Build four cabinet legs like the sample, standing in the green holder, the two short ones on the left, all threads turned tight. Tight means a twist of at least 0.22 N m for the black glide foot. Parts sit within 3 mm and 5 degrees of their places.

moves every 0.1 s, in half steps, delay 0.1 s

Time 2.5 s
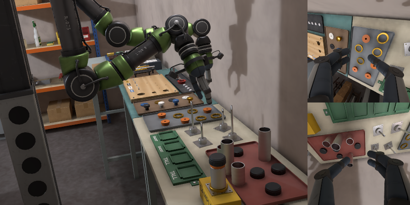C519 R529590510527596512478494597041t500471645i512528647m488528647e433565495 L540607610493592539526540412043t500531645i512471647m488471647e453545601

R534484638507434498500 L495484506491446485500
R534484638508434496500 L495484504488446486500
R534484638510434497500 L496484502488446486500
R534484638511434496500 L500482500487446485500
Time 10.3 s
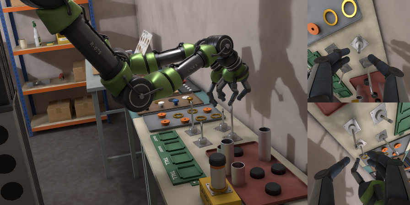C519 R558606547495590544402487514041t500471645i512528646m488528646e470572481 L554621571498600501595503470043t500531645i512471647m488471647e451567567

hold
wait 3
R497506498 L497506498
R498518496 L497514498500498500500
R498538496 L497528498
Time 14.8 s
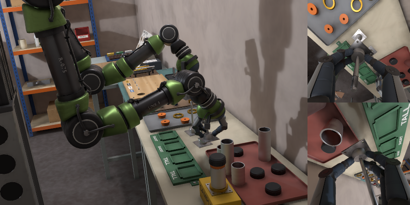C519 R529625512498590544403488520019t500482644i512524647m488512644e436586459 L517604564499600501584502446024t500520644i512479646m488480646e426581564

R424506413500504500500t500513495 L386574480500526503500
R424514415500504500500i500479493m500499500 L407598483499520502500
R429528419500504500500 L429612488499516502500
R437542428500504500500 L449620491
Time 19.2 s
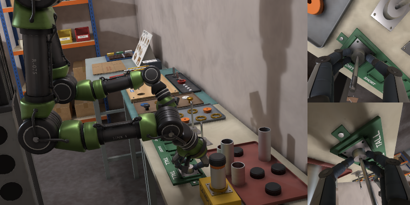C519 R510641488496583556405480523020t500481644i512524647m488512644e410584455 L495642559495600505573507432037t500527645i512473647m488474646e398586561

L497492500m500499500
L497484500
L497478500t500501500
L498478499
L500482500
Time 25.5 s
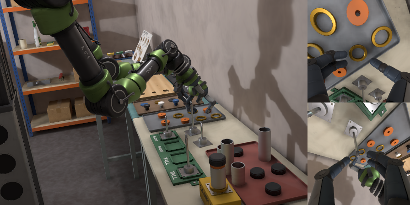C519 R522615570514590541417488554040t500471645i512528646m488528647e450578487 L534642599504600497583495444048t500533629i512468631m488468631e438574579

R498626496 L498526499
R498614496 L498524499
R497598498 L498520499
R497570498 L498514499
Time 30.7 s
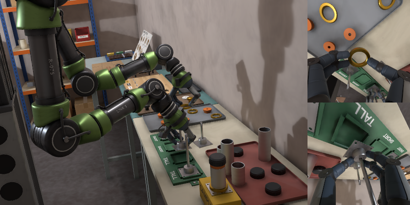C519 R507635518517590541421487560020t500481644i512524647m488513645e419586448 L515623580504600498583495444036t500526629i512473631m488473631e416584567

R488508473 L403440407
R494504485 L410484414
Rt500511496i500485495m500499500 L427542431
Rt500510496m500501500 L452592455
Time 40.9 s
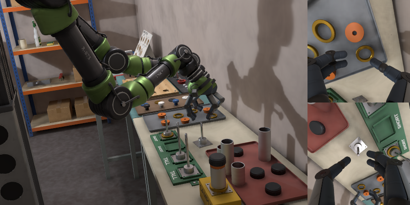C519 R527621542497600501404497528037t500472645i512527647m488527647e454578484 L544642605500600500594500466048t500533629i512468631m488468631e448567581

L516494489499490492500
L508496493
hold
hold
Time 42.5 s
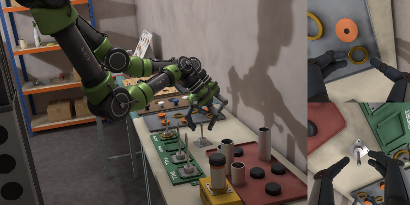C519 R527634541497600500404497528043t500469645i512530647m488529647e453579483 L547646604505600499596495473048t500533629i512468631m488468630e449566581

R498560499 L497512498
R498538499 L497508498
R498520499
hold
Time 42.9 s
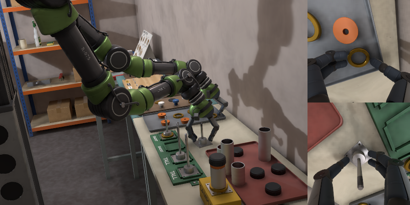C519 R527644541497600500404497528043t500469645i512530647m488529647e453579483 L547648604505600499596495473048t500533629i512468631m488468630e450566581

hold
R497498498500498500500
hold
hold
hold
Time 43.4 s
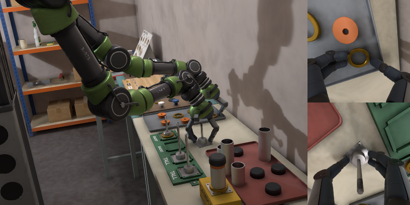C519 R527644541497600501404497527043t500469645i512530647m488529647e453579483 L547648604505600499596495473048t500533629i512468631m488468630e450566581

Rt500508500i500491500m500491500 Lt500492500i500509500m500508500
Rt500512500i500488500m500488500 Lt500498500i500501500m500501500
Rt500506500i500496500m500496500 L498496499t500495499i500504499m500504499
Rt500504499i500497499m500497499 Lt500499500i500501500m500501500
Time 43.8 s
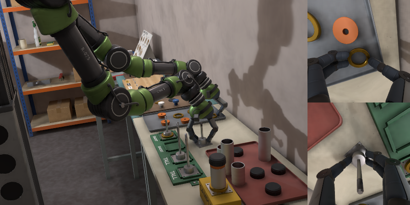C519 R527644541497600501404497527028t500477646i512522647m488522647e453579483 L547648604505600499596495473041t500529629i512471631m488471631e450566581

Rt500509496i500494497m500493497 Lt500496499i500504499m500504499
Rt500515494i500488496m500487496
Rm500488496 Lt500497499
Rt500514495i500488496m500486495 Lt500497499i500503499m500504499
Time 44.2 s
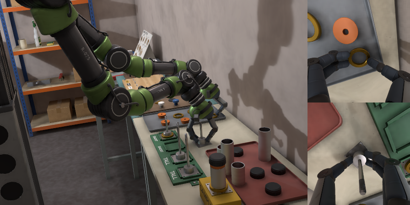C519 R527644541497600501404497527025t500479644i512521646m488521646e453579483 L547648604505600499596495473037t500527628i512473630m488473630e450566581

Lt500496499i500504499
Rm500486496
Lt500495499i500505499m500505499
L497498498t500494498
L497496498i500506498m500506498
Lt500493497m500507498
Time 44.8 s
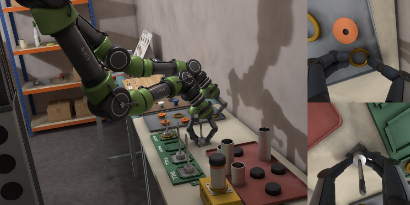C519 R527644541497600501404497527025t500479644i512520646m488521646e453579483 L547648604505600499596495473037t500527629i512473631m488473631e450566581

R500494497
R497486498 L498494499t500491496i500507497
R488474496500502500500 L498492499
R474460495500504500500 L498488499t500490496i500508497m500508497
R457456490500508500500 L492482497
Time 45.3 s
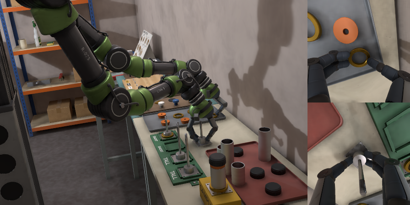C519 R527643541497600501404497527025t500479644i512520646m488521646e453579483 L547647604505600499596495473037t500526629i512473631m488473631e450566581

R443460486500510500500 L485474493t500489495i500509496m500509496
R433470486500510500500 L464468487
R427478483500512500500 L436466481498500499500
R425484485500512500500 L407472473
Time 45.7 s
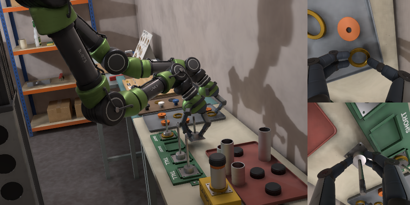C519 R520637540498600501405497532025t500479644i512520646m488521646e448581479 L545644603505600499596495473037t500527629i512473630m488473631e446568580

R424488484500512500500 L391476468
R427494483500512500500 L385482466499500502500
R430500486500510500500 L387486466
R440506486500510500500 L401496471
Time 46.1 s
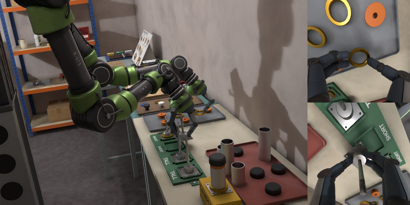C519 R508635537498600501407498538025t500479644i512520646m488521646e441584474 L530640599506600498596494473037t500527629i512473630m488473630e429579574

R455514490 L423506478
R471514492 L448514485
R485514496 L472516491
L486514495
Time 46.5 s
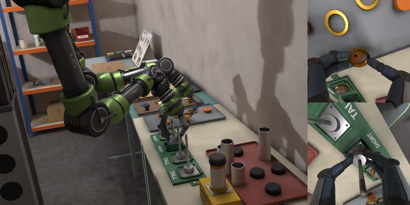C519 R500636536498600501409498542025t500479644i512520646m488521646e438585470 L517641595505600498596495473037t500527629i512473630m488473630e416583570

L494510498
L497506498
L497504498
L498502499
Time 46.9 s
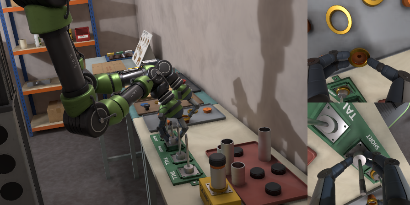C519 R499638536498600501409498542025t500479644i512520646m488521646e437585470 L515643594505600498596495473037t500527629i512473630m488473630e415584569

L498502499
hold
hold
hold
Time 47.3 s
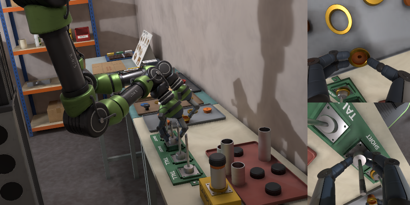C519 R499638536498600501409498542025t500479644i512520646m488521646e437585470 L515643594505600498596495473037t500527629i512473630m488473630e415584569

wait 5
R500506497 L498500499t500494498i500505499m500505499
R500512497500498503500 Lt500501500i500501500m500501500
R500514497 Lt500502500i500498500m500498500
R500512497 Lt500503500i500497500m500497500
R498510499500498500500 Lt500504500i500495500m500495500
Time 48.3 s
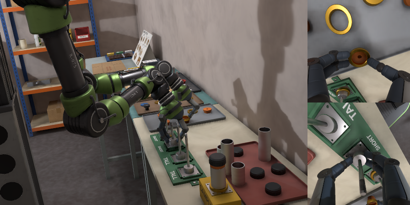C519 R499639535497600501409497541025t500479644i512520646m488521646e437585470 L515643594505600498596495473037t500527629i512473631m488473631e415584569

R498510499 Lt500504500
R497508498
R497508498
Lt500501501
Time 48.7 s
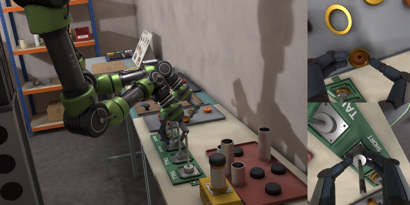C519 R499641535497600501409497540025t500479644i512520646m488521646e437585470 L515644594505600498596495473046t500531629i512469631m488469631e415584569

R498504499 Lt500501501
L500498497495500504500
L500498497487500507500t500501500
L501500496476500514500
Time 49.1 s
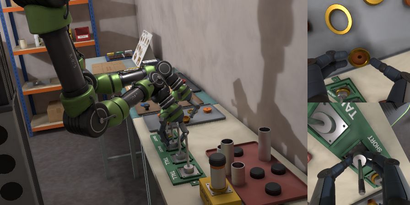C519 R499642535497600501409497540025t500479644i512520646m488521646e437585470 L515644594504600498596495473047t500533629i512468631m488468631e415584569

L501502496467500520500
L501504496460502525500
L500504497458502528500
L498504499459502526500
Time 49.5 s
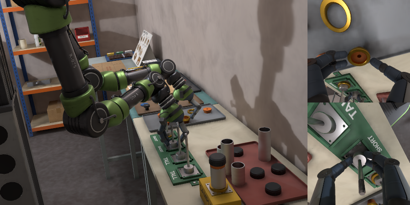C519 R499642535497600501409497540024t500479644i512520646m488521646e437585470 L515644593495598482596500473048t500533629i512468631m488468631e422581573

L498502499464500523500
L498500499474500518500
L498500499483500512500
L498498499489500507500
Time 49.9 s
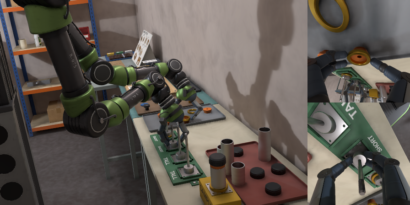C519 R499642535497600501409497540024t500479644i512520646m488521646e437585470 L515645593482591463596507472048t500533629i512468631m488468631e432576580

Rt500513496m500486495
L498498499
hold
hold
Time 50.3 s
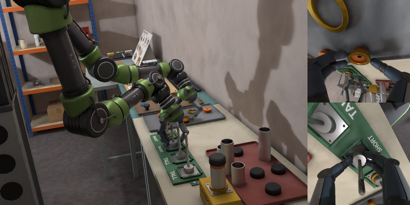C519 R499642535497600501409497540025t500479644i512520646m488521646e437585470 L515645593479589459595509471048t500533629i512468631m488468631e434575582

hold
hold
R498498499
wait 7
Rt500510497i500492498m500490497 Lt500495500i500505500m500505500
Rt500503499i500498499m500497499
Rt500499500i500501500m500501500 Lt500500501i500502500m500505500
Rt500498500i500502500m500502500 Lt500494497i500505498m500503498
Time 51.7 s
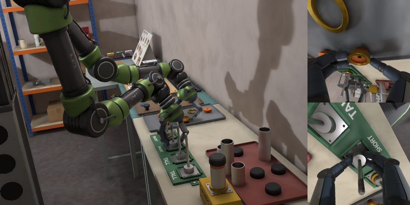C519 R499642535497600501409497540026t500478645i512521646m488521646e437585470 L515645593479589459595509471043t500531630i512470631m488472631e434575582

Rt500497500i500503500m500503500 Lt500487494i500509496m500506497
Rt500497500i500503500m500503500 Lt500484492i500512495m500508496
Lt500487494i500511496
Rt500498500i500503500m500503500 Lt500487495i500513496m500510496
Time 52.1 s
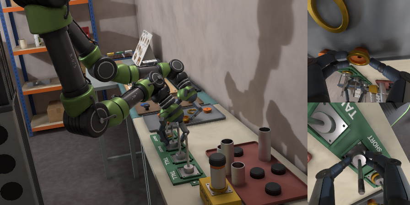C519 R499642536497600501409497540033t500474645i512524646m488524646e437585470 L515645593479589459595509471041t500529628i512470630m488473630e434575582

R498496499 L498494496
R498484499t500498500i500502500 L498480493t500488496
R498466499t500498501i500502501 L495464484500504500500
R500434497m500501500 L491446453500512500500
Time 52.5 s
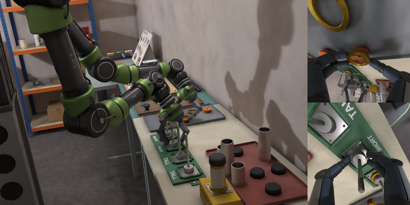C519 R499641536497600501409497540037t500472645i512526646m488527646e437585470 L515644592479589459595509471041t500529628i512470630m488473630e434575582

R500404497 L487436419500518500500
R502384494 L484430391502524501500
R507378485 L482428377500526503500
R517382468500498500500 L480428373500528503500
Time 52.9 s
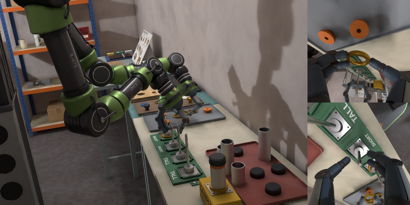C519 R500626535497600501409497540039t500471646i512528647m488527646e438585470 L513634580476589461592509462041t500529628i512470630m488473630e431577577

R529394449 L480428373499528502500
R544414430500496500500 L479428374499528502500
R555436413500494500500 L480426373498528503500
R563458402 L480426373498528503500t500489496i500512496
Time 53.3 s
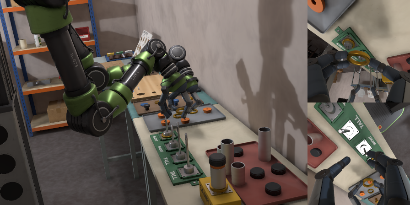C519 R505610528497600502408497539039t500471646i512528647m488527646e439584471 L510623561469589466585510449041t500529628i512470630m488473630e428579570

R567476395500494500500 L480426373498528503500
R569492392500494500500 L480426373499528502500
R569502392498494499500 L479428374499526502500
R569508392498494499500 L477430373499526502500
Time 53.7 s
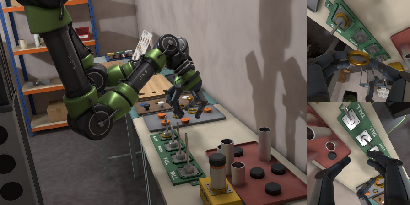C519 R516606511497600502407496536039t500471646i512528647m488527646e440585467 L507612541463588471576511436041t500529628i512470630m488473630e430579564

R568512393498494499500 L478436372499528502500
R568514393498494499500 L478454369500528503500
R568514393498494499500 L479486374500528503500
R570514394500494497500 L482538405500520503500
